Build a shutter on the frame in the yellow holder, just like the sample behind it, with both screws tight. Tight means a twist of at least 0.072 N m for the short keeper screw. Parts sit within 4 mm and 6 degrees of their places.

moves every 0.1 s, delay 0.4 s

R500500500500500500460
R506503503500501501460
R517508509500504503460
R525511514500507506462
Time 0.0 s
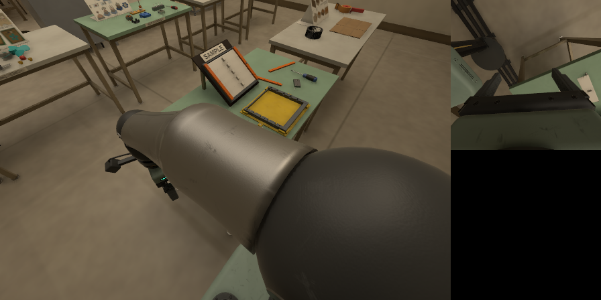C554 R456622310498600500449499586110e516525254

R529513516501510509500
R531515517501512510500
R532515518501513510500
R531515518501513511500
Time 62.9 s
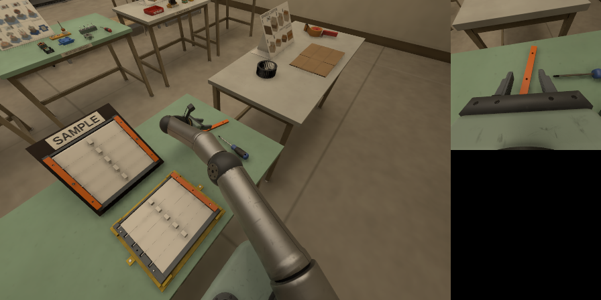C554 R476664413557557559572500431053e500607312

R504522504501501499500
R505524505
R504518504500500500500
R502509503
R500504501
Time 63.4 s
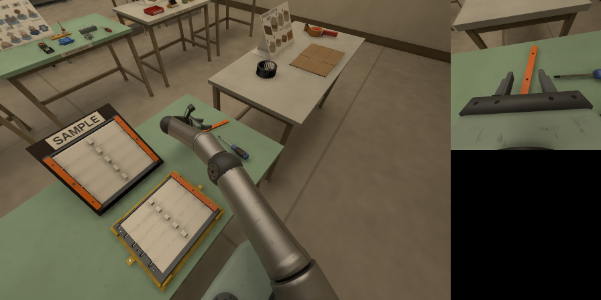C554 R476667414557557560572500431053e499612311

hold
hold
R500500500500500500460
R500499500500500500460
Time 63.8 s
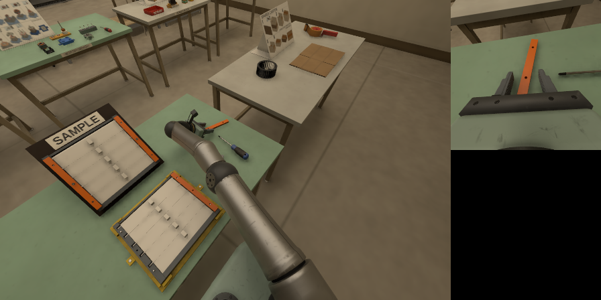C554 R478674415557556559572500431053e497619310

R500499500500500500464
R500501500
R500499500
R501490499
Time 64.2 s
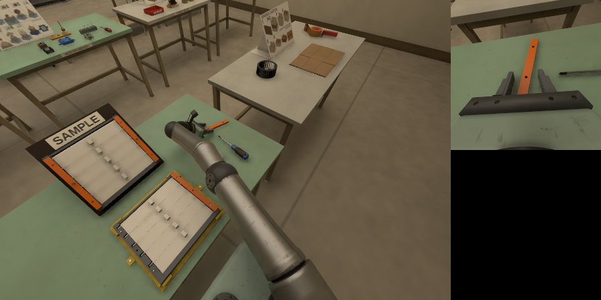C554 R478674415557556560572500431036e498618311

R502480497
R504474494
R506476491
R505485493
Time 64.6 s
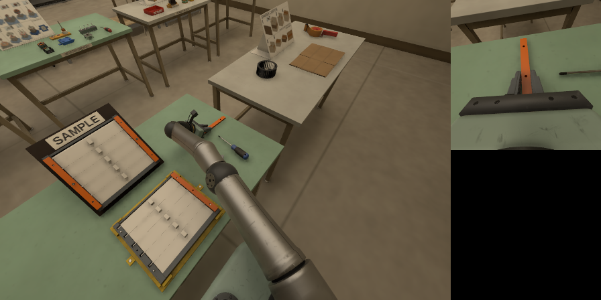C554 R478673415557556560572500431019e499615311

R502495498
R500500500
hold
hold
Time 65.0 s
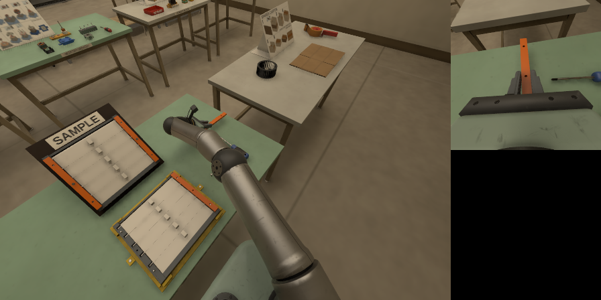C554 R480663412557556560572500431019e504601314

R496493491500497500500
R492487480500494500500
R488489468500490500500
R484498459500485500500
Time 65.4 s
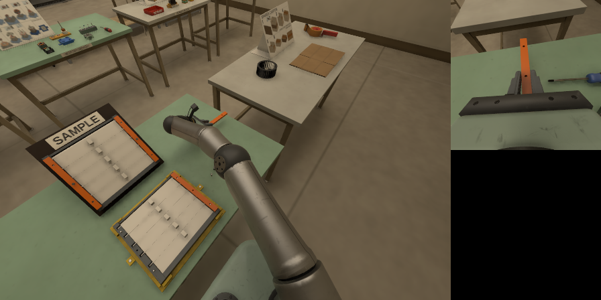C554 R480663412557556560572500431019e505601314

R483500454500483500500
R482500453499483500500
R481501454499483500500
R481501454500483500500
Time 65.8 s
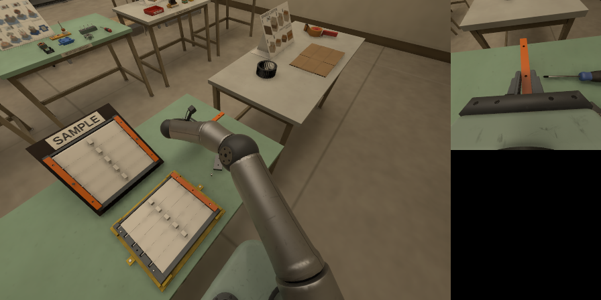C554 R476659401549556567580500441019e511581312

R481501453500483500500
R481501453500483500500
R482501453500483500500
R481501453499483499500
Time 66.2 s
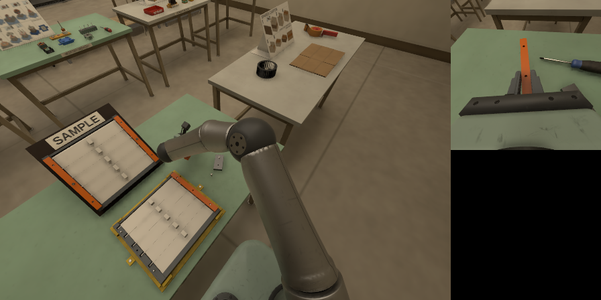C554 R468659380529556578593500464019e514567306

R480500452499483499500
R481500452500483500500
R482501452500483500500
R481501452500483500500
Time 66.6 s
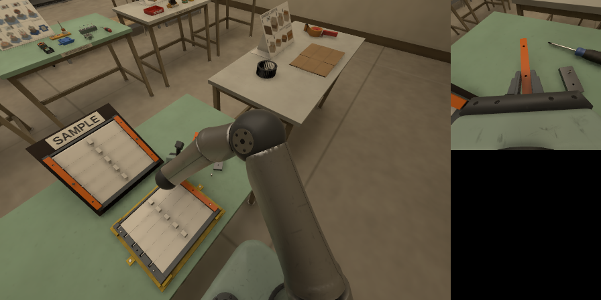C554 R459660359508556583600500491019e514558301

R481501452500483500500
R482501451500483500500
R482501451500482500500
R481500451500482500500
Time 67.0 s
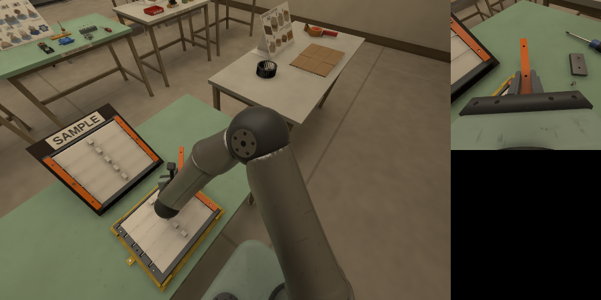C554 R451660337486556582598500517019e512553296

R481500451500483500500e488497490
R482501450500483500500e486498490
R482501449500483500500
R483501451500483500500
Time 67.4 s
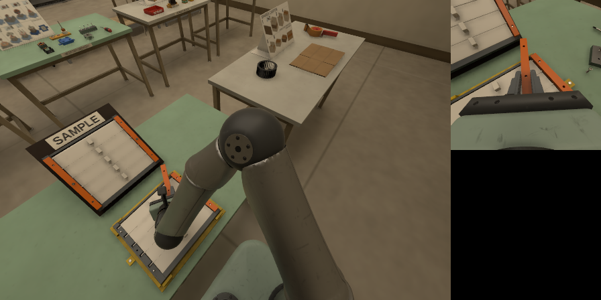C554 R443660315464556575590499543019e508552292

R484502456500484500500
R486503461500487500500
R490506473500492500500
R495509485500496500500
